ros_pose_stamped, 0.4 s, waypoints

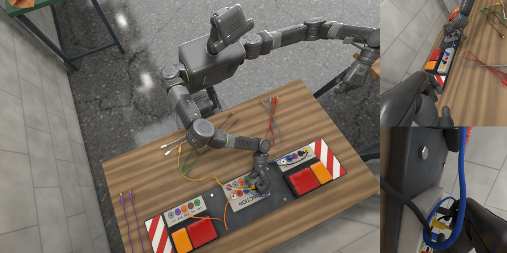R 687 -78 895, 40 -81 -43, 90 43 4, 17, tips 17 24 107, 17 68 108, 6 43 75, -10 41 65, -22 39 59. L 423 467 1043, 0 0 -100, -69 72 0, 15, tips 17 -26 107, 17 -68 107, 6 -43 74, -10 -40 66, -21 -39 59. Base. Camera 551 -307 1781, -30 9 -95, 40 91 -4
right_pose: {position: {x: 0.6873, y: -0.0784, z: 0.8949}, orientation: {x: 0.461, y: 0.707, z: -0.272, w: 0.461}}
right_gripper: {position: 0.0165}
right_thumb: {thumb_x: 0.0173, thumb_y: 0.0243, thumb_z: 0.1067}
right_index: {index_x: 0.0170, index_y: 0.0684, index_z: 0.1078}
right_middle: {middle_x: 0.0063, middle_y: 0.0432, middle_z: 0.0745}
right_ring: {ring_x: -0.0099, ring_y: 0.0411, ring_z: 0.0647}
right_little: {little_x: -0.0216, little_y: 0.0389, little_z: 0.0593}
left_pose: {position: {x: 0.4229, y: 0.4666, z: 1.0430}, orientation: {x: -0.373, y: 0.928, z: 0.001, w: 0.001}}
left_gripper: {position: 0.0150}
left_thumb: {thumb_x: 0.0172, thumb_y: -0.0259, thumb_z: 0.1067}
left_index: {index_x: 0.0171, index_y: -0.0685, index_z: 0.1074}
left_middle: {middle_x: 0.0063, middle_y: -0.0432, middle_z: 0.0744}
left_ring: {ring_x: -0.0096, ring_y: -0.0404, ring_z: 0.0660}
left_little: {little_x: -0.0210, little_y: -0.0389, little_z: 0.0594}
base: {forward: 0.0000, left: 0.0000, turn_left: 0.000}

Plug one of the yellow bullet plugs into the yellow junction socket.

right_pose: {position: {x: 0.6773, y: -0.0570, z: 0.9293}, orientation: {x: 0.467, y: 0.705, z: -0.268, w: 0.462}}
right_gripper: {position: 0.0154}
right_thumb: {thumb_x: 0.0173, thumb_y: 0.0253, thumb_z: 0.1067}
right_index: {index_x: 0.0170, index_y: 0.0680, index_z: 0.1078}
right_middle: {middle_x: 0.0063, middle_y: 0.0431, middle_z: 0.0742}
right_ring: {ring_x: -0.0099, ring_y: 0.0411, ring_z: 0.0654}
right_little: {little_x: -0.0212, little_y: 0.0388, little_z: 0.0585}
left_pose: {position: {x: 0.4232, y: 0.4670, z: 1.0422}, orientation: {x: -0.373, y: 0.928, z: 0.001, w: 0.001}}
left_gripper: {position: 0.0151}
left_thumb: {thumb_x: 0.0173, thumb_y: -0.0260, thumb_z: 0.1067}
left_index: {index_x: 0.0171, index_y: -0.0689, index_z: 0.1076}
left_middle: {middle_x: 0.0063, middle_y: -0.0432, middle_z: 0.0745}
left_ring: {ring_x: -0.0096, ring_y: -0.0400, ring_z: 0.0653}
left_little: {little_x: -0.0213, little_y: -0.0387, little_z: 0.0586}
base: {forward: 0.0000, left: 0.0000, turn_left: 0.001}
